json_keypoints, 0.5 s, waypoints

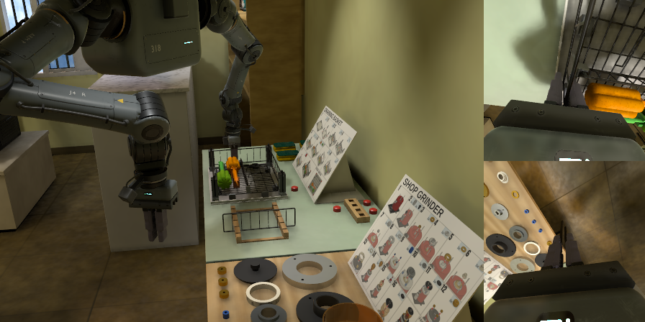R 250 -313 251, 0 0 -100, -94 -34 1, 12. L -157 649 44, 0 -1 -100, 59 -81 1, 14. Base. Camera 895 -990 742, -50 80 -34, 86 51 -4
{"right": {"points": [250.7, -312.7, 370.9, 265.1, -307.8, 250.8, 235.1, -318.5, 251.0]}, "left": {"points": [-156.9, 650.0, 164.4, -146.9, 635.3, 44.5, -166.9, 662.6, 44.3]}, "base": [0.0, 0.0, 0.000]}

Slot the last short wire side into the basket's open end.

{"right": {"points": [250.9, -312.3, 370.9, 265.3, -307.3, 250.9, 235.3, -318.0, 251.0]}, "left": {"points": [-157.1, 650.4, 221.2, -147.1, 635.8, 101.3, -167.1, 663.1, 101.1]}, "base": [0.0, 0.1, 0.000]}
